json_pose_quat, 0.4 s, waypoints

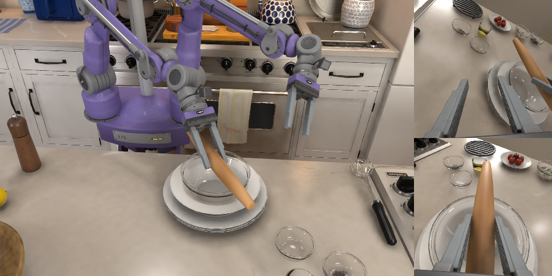R 503 318 129, 70 40 -58, 50 -87 1, 36. L 402 523 176, 80 -16 -58, 17 -86 48, 48. Camera 1188 346 661, -83 -6 -56, -8 100 1
{"right": {"position": [0.503, 0.318, 0.129], "rotation": [0.115, -0.859, -0.232, -0.441], "gripper": 0.036}, "left": {"position": [0.402, 0.523, 0.176], "rotation": [0.183, 0.867, 0.188, 0.423], "gripper": 0.048}}

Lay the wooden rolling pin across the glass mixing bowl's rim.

{"right": {"position": [0.503, 0.319, 0.119], "rotation": [0.115, -0.861, -0.232, -0.438], "gripper": 0.001}, "left": {"rotation": [0.187, 0.867, 0.191, 0.421]}}
